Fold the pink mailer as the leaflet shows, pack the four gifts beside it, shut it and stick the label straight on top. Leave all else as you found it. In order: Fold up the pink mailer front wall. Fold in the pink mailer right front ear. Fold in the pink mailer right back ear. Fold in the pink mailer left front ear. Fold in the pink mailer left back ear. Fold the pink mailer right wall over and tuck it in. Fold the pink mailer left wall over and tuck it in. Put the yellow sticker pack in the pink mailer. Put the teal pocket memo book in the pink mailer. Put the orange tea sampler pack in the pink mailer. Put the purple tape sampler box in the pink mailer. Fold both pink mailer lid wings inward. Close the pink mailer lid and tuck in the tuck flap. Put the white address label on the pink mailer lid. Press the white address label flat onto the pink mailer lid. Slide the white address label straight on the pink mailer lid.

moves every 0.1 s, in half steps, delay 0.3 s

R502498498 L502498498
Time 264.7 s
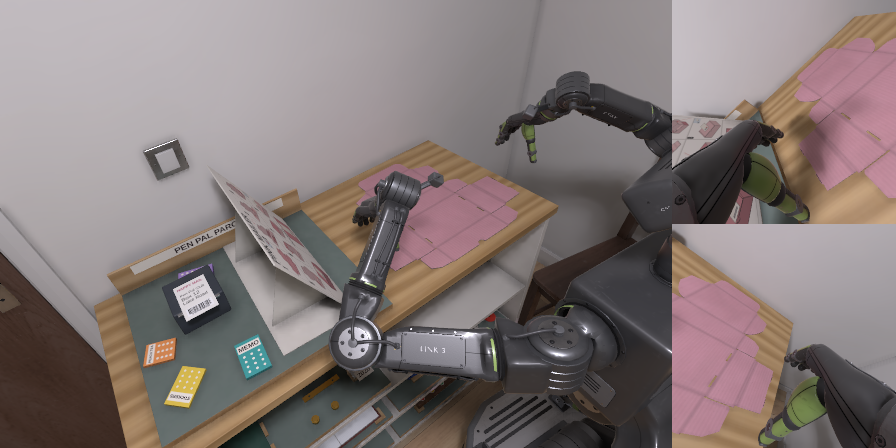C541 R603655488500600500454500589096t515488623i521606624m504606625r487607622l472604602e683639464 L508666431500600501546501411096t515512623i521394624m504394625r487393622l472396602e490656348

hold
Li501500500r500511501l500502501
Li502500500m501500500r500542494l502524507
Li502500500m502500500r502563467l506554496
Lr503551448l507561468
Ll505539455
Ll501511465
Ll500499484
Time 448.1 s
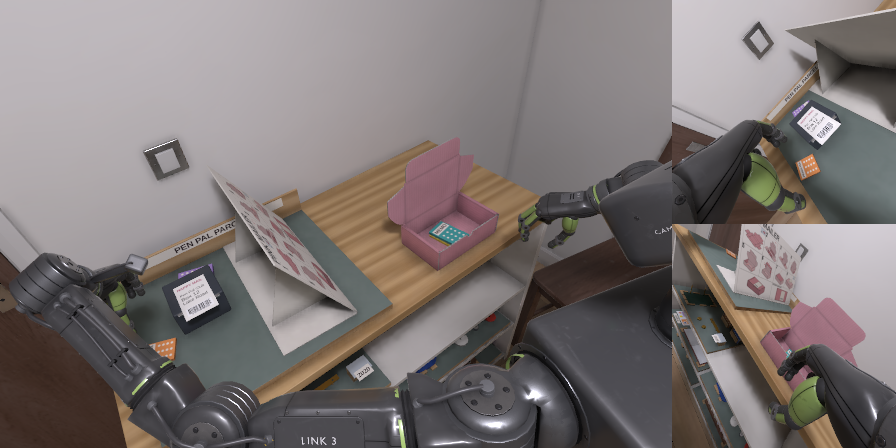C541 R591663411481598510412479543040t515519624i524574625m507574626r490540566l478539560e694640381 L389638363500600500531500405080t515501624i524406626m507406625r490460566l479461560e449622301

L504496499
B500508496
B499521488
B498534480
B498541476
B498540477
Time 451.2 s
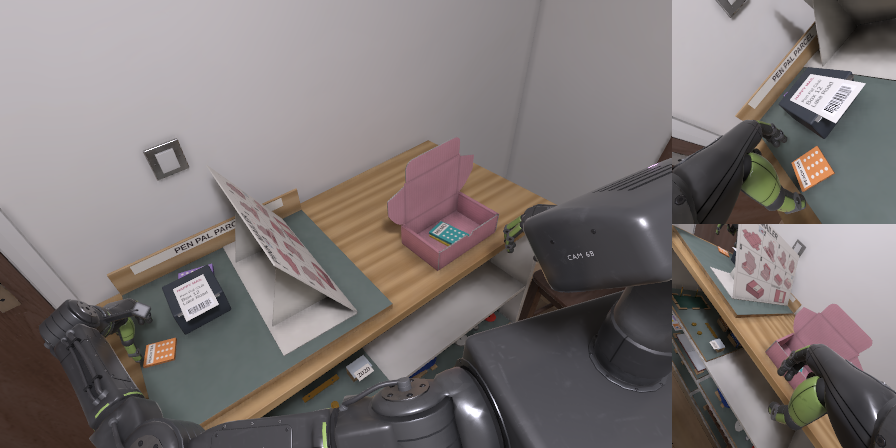C541 R581663403482598511416479550040t515519624i524574625m507574626r490540566l478539560e680640363 L373673372500600500523500403080t515501624i524406626m507406625r490460566l479461560e430632296

L508552501t500489501i499505501m500506500r500500499l500500499
L504538499t500502499i500499500m499500500r500500501l500500501
L502526498m500499500
L502514498
hold
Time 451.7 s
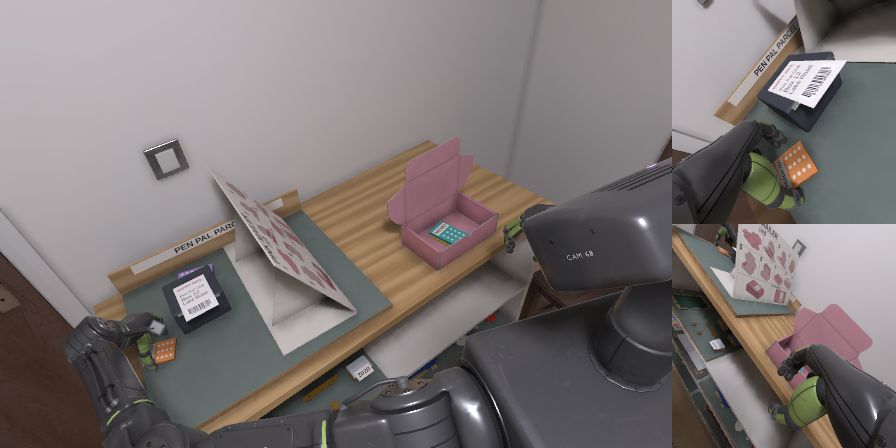C541 R581663403482598511416479550040t515519624i524574625m507574626r490540566l478539560e680640364 L376687373500600500517500401069t515494625i523409626m507410625r490460565l479461559e430636295

Lt500502500
Lt500503500m500497500
L502510500t500493501i500504500m500506501
L502506500t500487501i500511500m500512501
L502502500t500488500
L502502498t500490500i500511500m500512500
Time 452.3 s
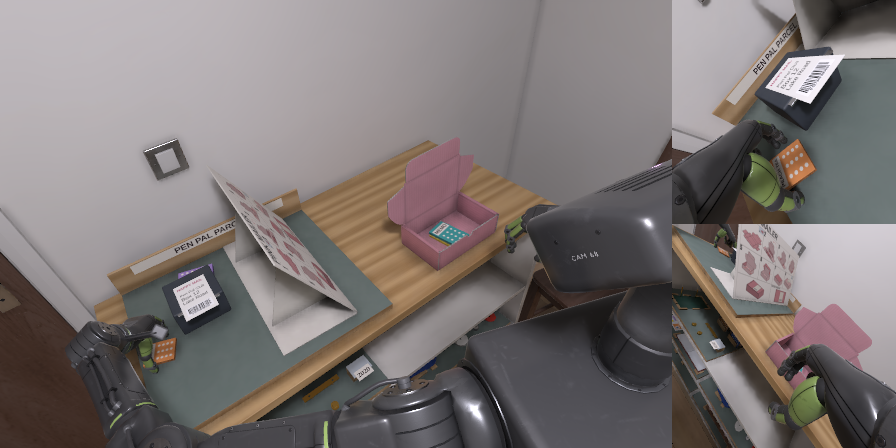C541 R581663402482598511416479550040t515519624i524574625m507574626r490540566l478539560e680640364 L376688373499600501517501401074t515497624i523408626m507409625r490460566l479461560e431637295

L502502498t501492500i500511500m500512500
Lt500504500i500499500m500509500
Lt501497499i500500499m500500499r500500499l500500499
Lt501490499i500501499m500500499r500500497l500500497
Lt501485499i500505500m500501499l501500497
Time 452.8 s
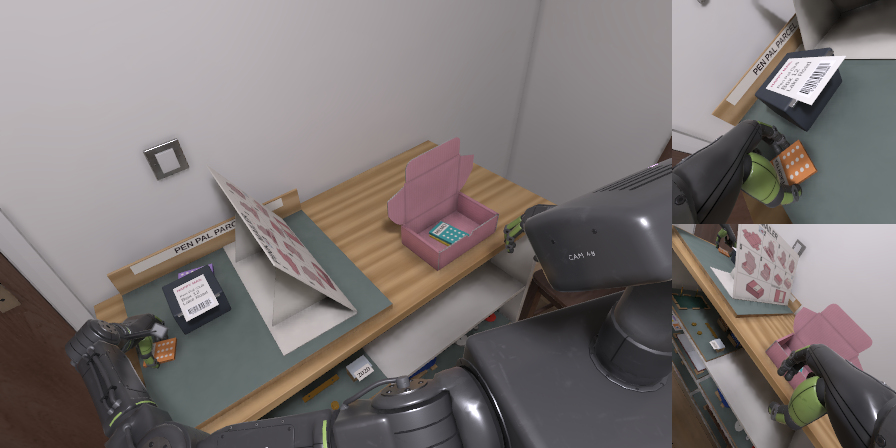C541 R581663403482598511416479550040t515519624i524574625m507574626r490540566l478539560e680640363 L376688373500600501517501401052t515489625i524421626m507422626r490460566l479461560e431637296

Lt500488499r500500497
Lt500488499i499508500m499506499r500500497l501499497
Li499508499m499507499
Lr500500497
Lr500500497l500500498
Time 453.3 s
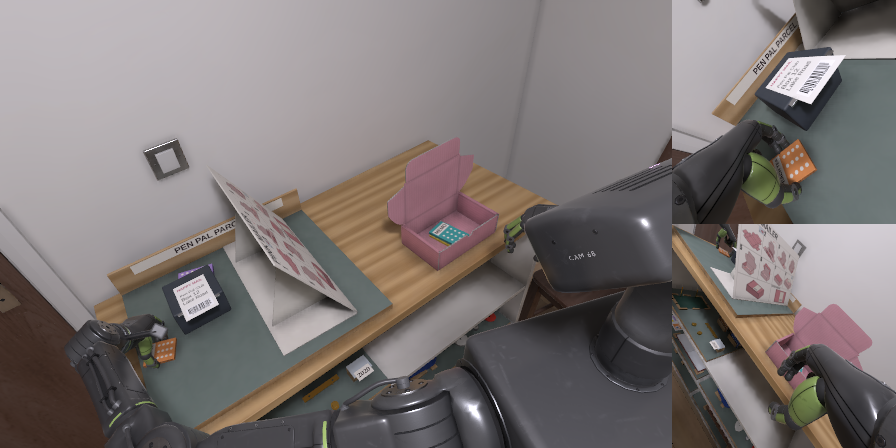C541 R581663403482598511416479550040t515519624i524574625m507574626r490540566l478539560e680640364 L376688373500600501517501401052t515486625i524419626m507420625r490460563l479461557e431637295

L502500498
L502496498m500506499r500499497l500499498
L502494498
L502492498
L502490500r500499499l500499498
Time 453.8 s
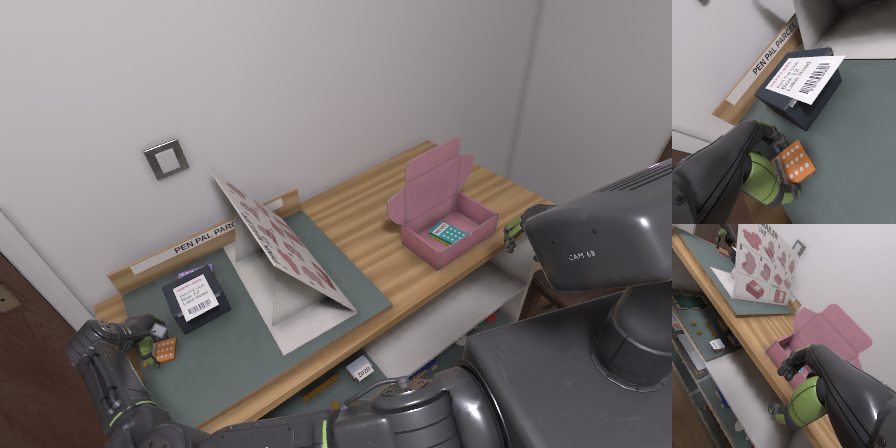C541 R581663403482598511416479550040t515519624i524574625m507574626r490540566l478539560e680640364 L376688373500600500517500401051t515487625i523420625m506421625r490460559l479460553e431637296

L502488500
L504484499
L504478499r499499499
L504462499e497480494
L506442501
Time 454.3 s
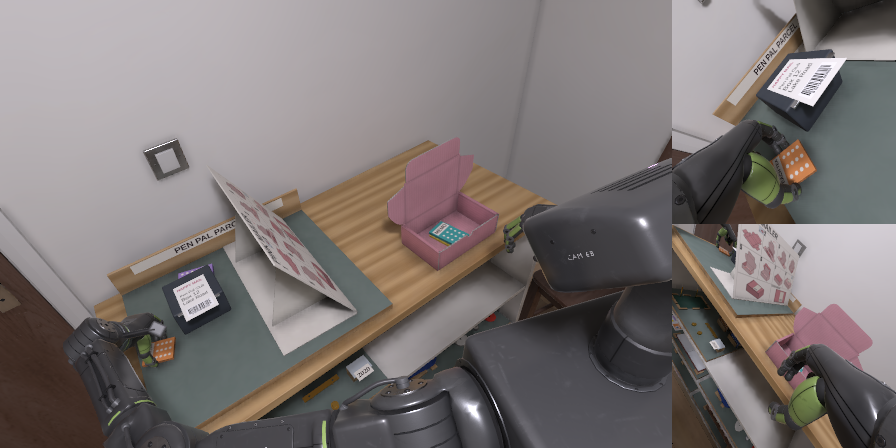C541 R581663403482598511416479550040t515519624i524574625m507574626r490540566l478539560e680640364 L376686373500600500517500401051t515487625i523420625m506421625r490458557l478458551e430636296

L519418505498504500500
L536402508496508499500
L551390516494510499500
L564388522492512499500
L571386523490514500500
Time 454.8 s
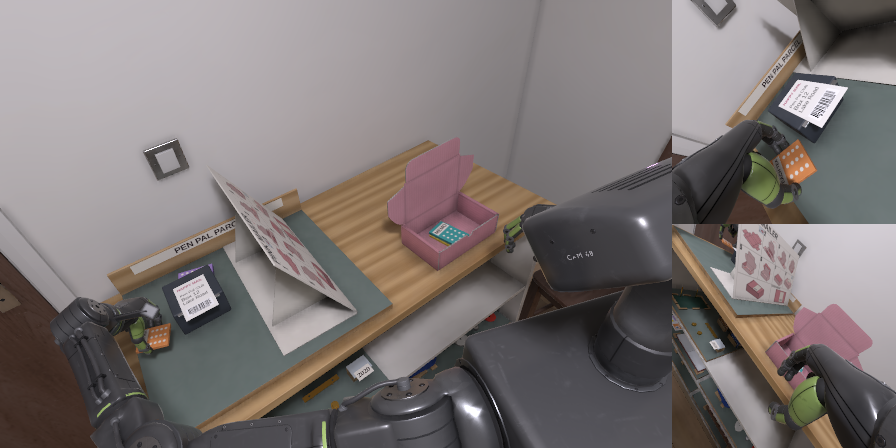C541 R581663403482598511416479550040t515519624i524574625m507574626r490540566l478539560e680640363 L379672374500600499515499401051t515487625i523420625m506421625r490458556l478458551e430632295

L573386523490516500500
L573386525490516500500
L575386524490514500500t499488498r500499500
L579392524490514500500
Re500502500 L583402523490516500500e514450561
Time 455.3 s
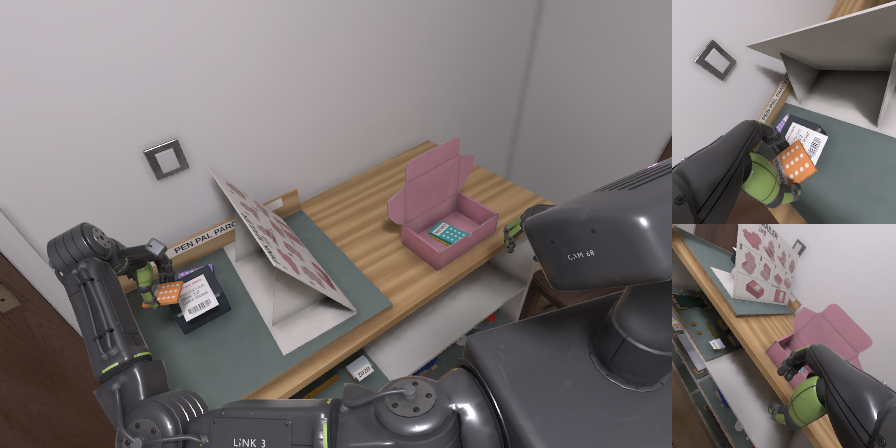C541 R581663403482598511416479550040t515519624i524574625m507574626r490540566l478539560e680640363 L396641379499600491502491400051t515487625i523420625m506421625r490458556l478458551e429626302

L595424525492516503500e510448535
L612448527495514505500e506458513
L624470527497514505500e505470507
L630484528499514504500t502488499e507480517
L635490531499514506500e510482525
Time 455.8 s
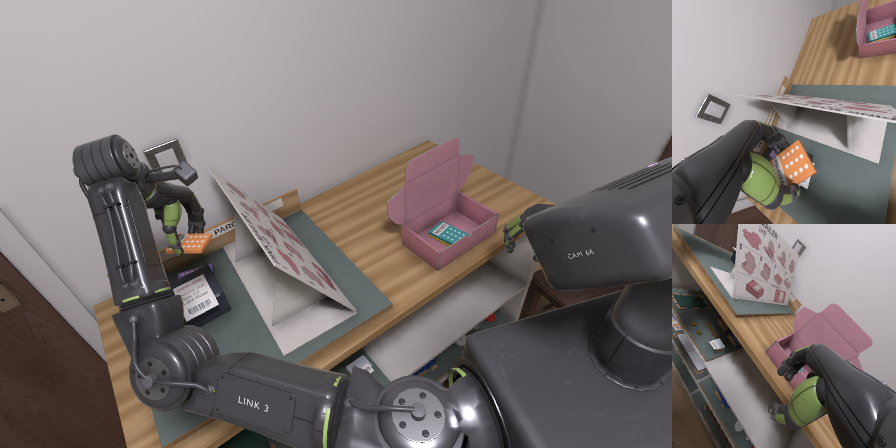C541 R581663403482598511416479550040t515519624i524574625m507574626r490540566l478539560e680640364 L419616386494598483489482402051t513487624i523421625m506421625r490457556l478458551e432615318

L637490533499514506500e516478534
L635490531499514504500e523466543
L634488529499514504500e528470550
L634486527501516506500e535464555
L634490529499516506500e544458560
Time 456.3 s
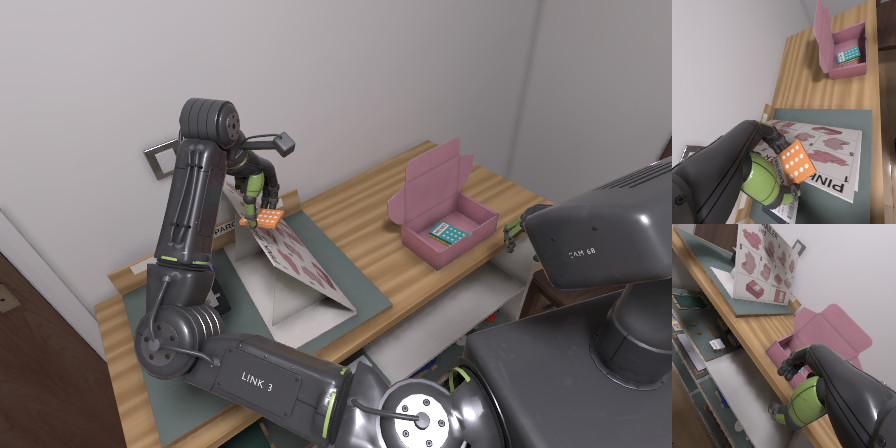C541 R581663403482598511416479550040t515519624i524574625m507574626r490540566l478539560e680640363 L455612394486597482478479405051t514487624i523421625m506421625r490457556l478458551e435608324

L631498532499516504500e554466568
R500498498 L629506534496520501500e558480572
L623518537493524497500
L620528541493526495500
L618538544493528493500
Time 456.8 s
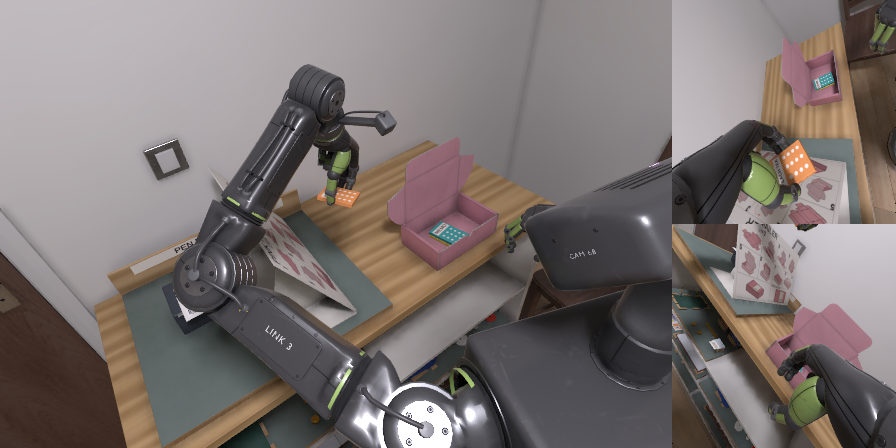C541 R581663403482598511416479550040t515519624i524574625m507574626r490540566l478539560e680640363 L491611402478596483464476410051t514487624i523421625m506421625r490457556l478458551e446598340

L616540544492528491500
L611544545492528491500e578518556
L601552549496524490500e575522549
L582568556502516489500
L560582561508510487500
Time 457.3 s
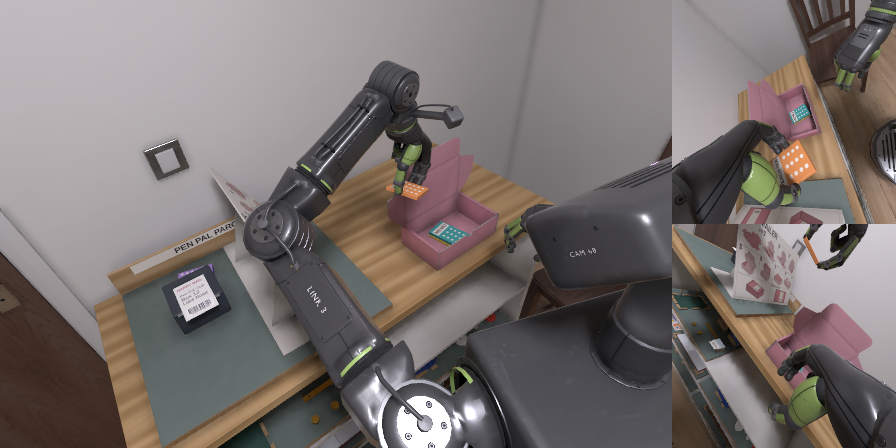C541 R581663403482598511416479550040t515519624i524574625m507574626r490540566l478539560e680640364 L524620414478596481442471424051t514487624i523421625m506421625r490457556l478458551e466599360

L541596566512504486500
L533602570514500486500
L532604572516500485500
L532604572518500485500e530564511
L532604572516500485500e542560511
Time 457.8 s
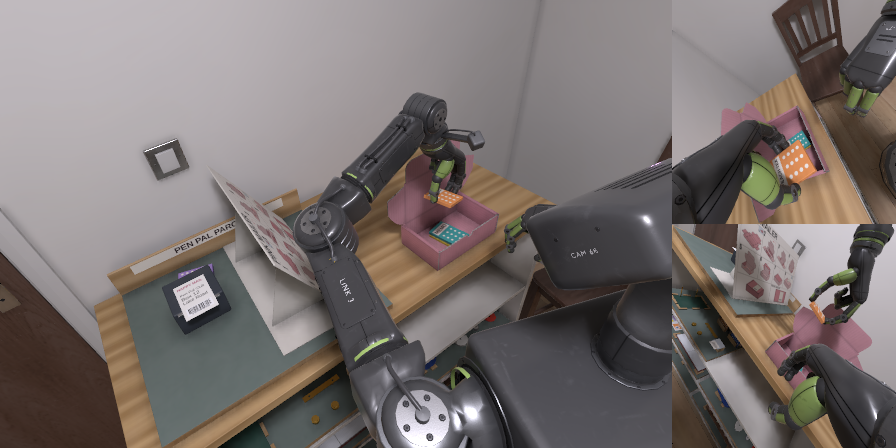C541 R581663403482598511416479550040t515519624i524574625m507574626r490540566l478539560e680640364 L544642431486598487430481431051t514487624i523421625m506421625r490457556l478458551e481610370

L529598566516500487500
L515562540511498492500
L500518512
hold
hold
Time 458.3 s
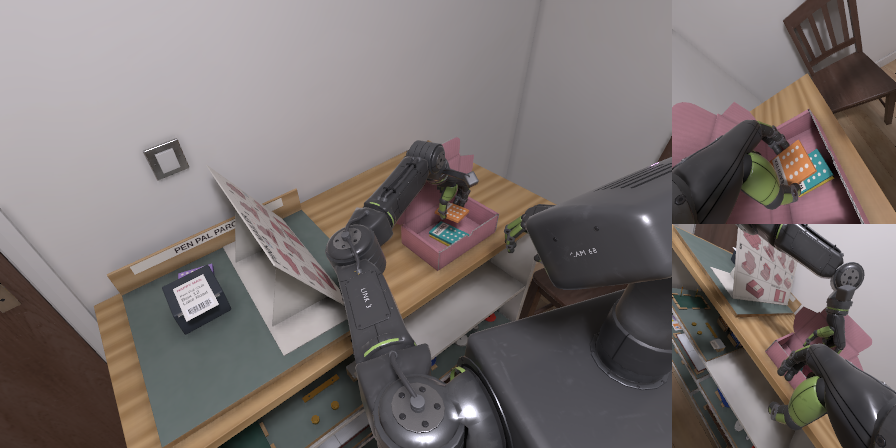C541 R581663403482598511416479550040t515519624i524574625m507574626r490540566l478539560e680640364 L555670450499600499429498430051t514487624i523421625m506421625r490457556l478458551e492627374

hold
hold
L496498499
L493498497
hold
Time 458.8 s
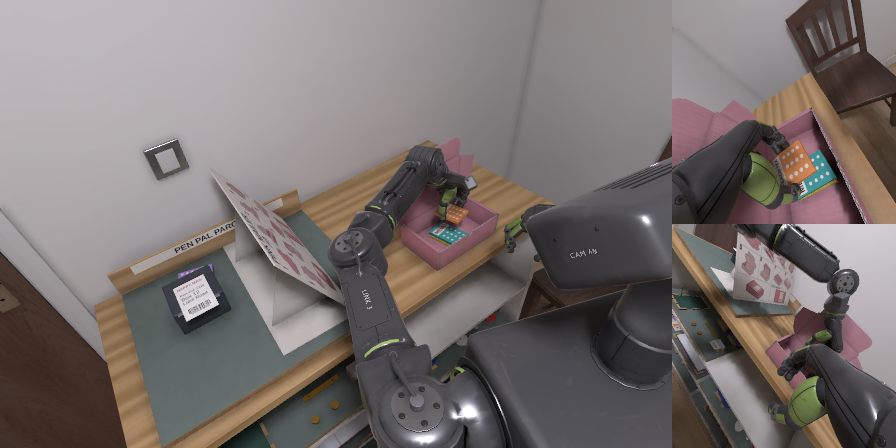C541 R581663403482598511416479550040t515519624i524574625m507574626r490540566l478539560e680640364 L555670451500600500429500429051t514487624i523421625m506421625r490457556l478458551e493629374

hold
hold
L497530496
L499560496
L497566496
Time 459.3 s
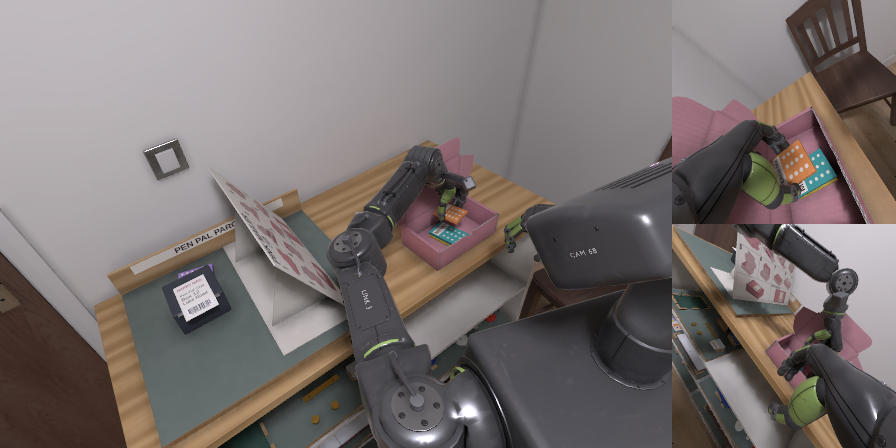C541 R581663403482598511416479550040t515519624i524574625m507574626r490540566l478539560e680640364 L554670451500600500429500429051t514487624i523421625m506421625r490457556l478458551e492629374

L500554498
L500538498
L499524496
L499510496
hold
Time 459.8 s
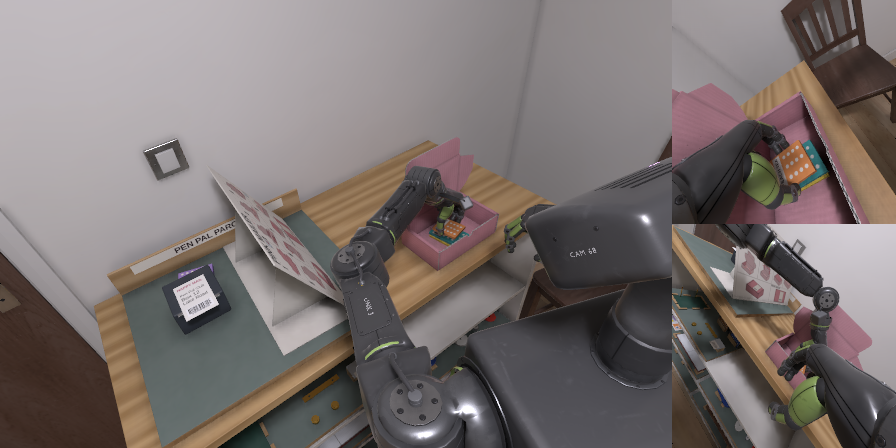C541 R581663403482598511416479550040t515519624i524574625m507574626r490540566l478539560e680640364 L554685451500600500429500429051t514487624i523421625m506421625r490457556l478458551e493637373

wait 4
Lt502488499
hold
hold
L499496496t501494500i500503500m500503500
Lt499500500i500501500m500500501
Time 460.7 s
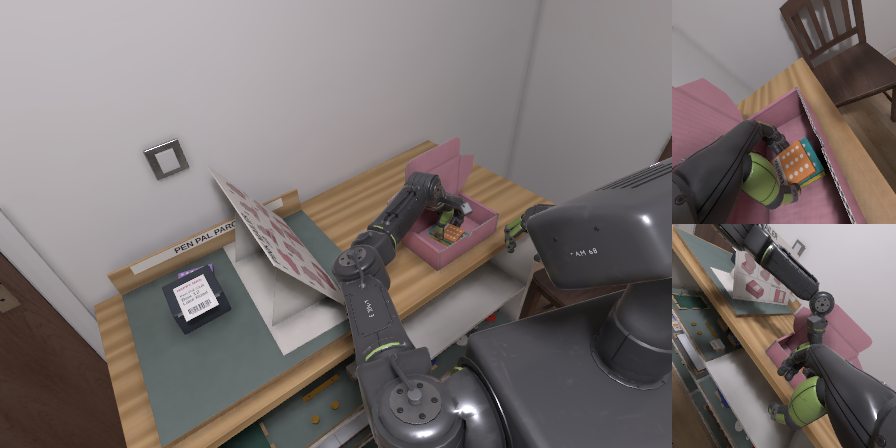C541 R581663403482598511416479550040t515519624i524574625m507574626r490540566l478539560e680640364 L554687451500600500429500429051t514487624i523421625m506421625r490457556l478458551e494639372

Lt499502500i500498500m500498500
L498496498t500504500i500496500m500496500
Lt500508500i500490500m500489499r500501502l500501501
Lt501507500m500491500r500500504l501502505
Lt501504500i500495500r500502506l500501504
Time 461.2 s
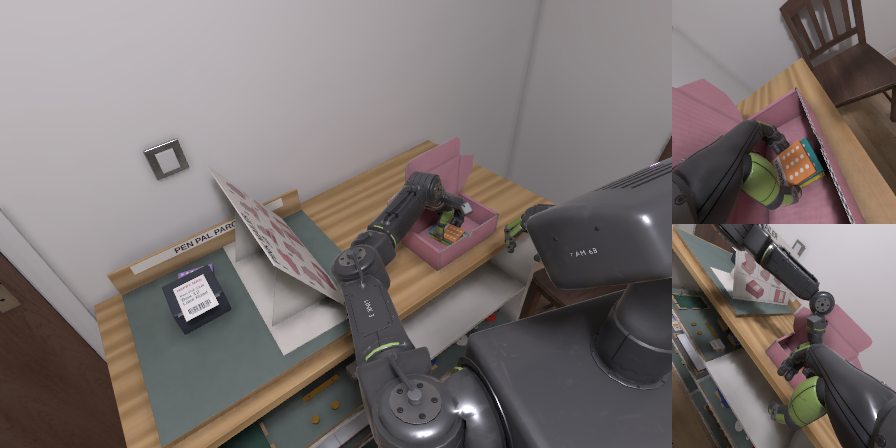C541 R581663403482598511416479550040t515519624i524574625m507574626r490540566l478539560e680640364 L554687451500600500429500429055t514490624i523419625m506420626r490457556l478458551e493638372

Lr500501503l501502504
Lr500503504l500501504
Lr500502503l501501504
L499490496t500506500i500494500m500494500r500501503
L499456496t500516499i500483499m500483500r500500502
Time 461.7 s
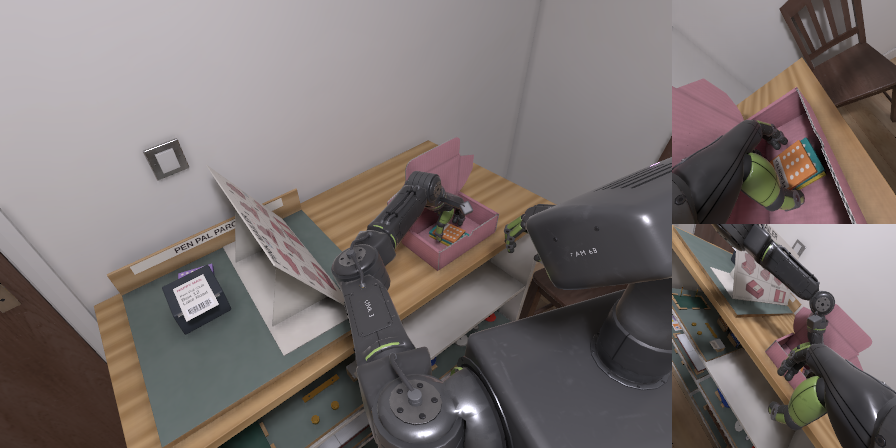C541 R581663403482598511416479550040t515519624i524574625m507574626r490540566l478539560e680640364 L554687451500600500429500429071t515496624i524411625m506411626r490459561l478461556e493638372

L497416492l500500501e487454506
L497394480500500502500m500490499r500499501e479440505
L497390466501498506500
L496386450501496508500
L494382440500496510500
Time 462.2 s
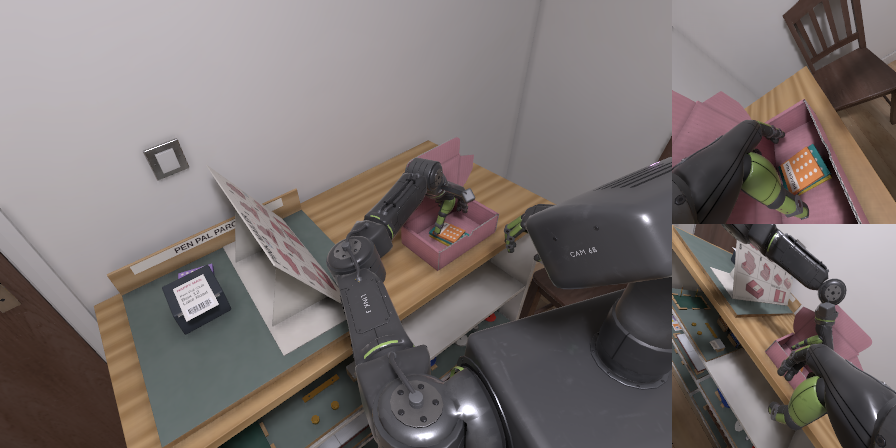C541 R581663403482598511416479550040t515519624i524574625m507574626r490540566l478539560e680640364 L554675450500600500429500429096t515511623i524395624m506395626r490460565l479461559e492634373

L493382434500494510500
L495382432500494510500e482422489
L495382432500496512500
L493384430500496512500
L487392429500494510500
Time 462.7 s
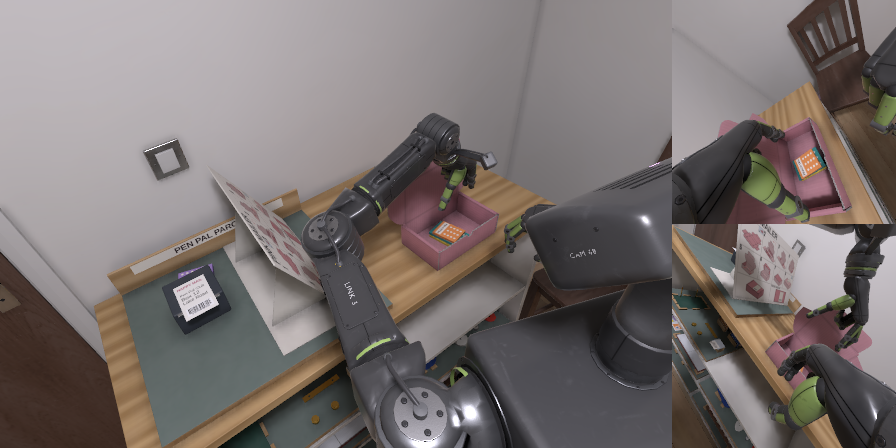C541 R581663403482598511416479550040t515519624i524574625m507574626r490540566l478539560e680640364 L553644435491600501433495426096t515512623i523396625m506394625r490460566l478461560e483617372

L472404429501494508500
L447432425505496505500
L422460419507498503500e424480454
L404480418507498503500
L396488418506500501500
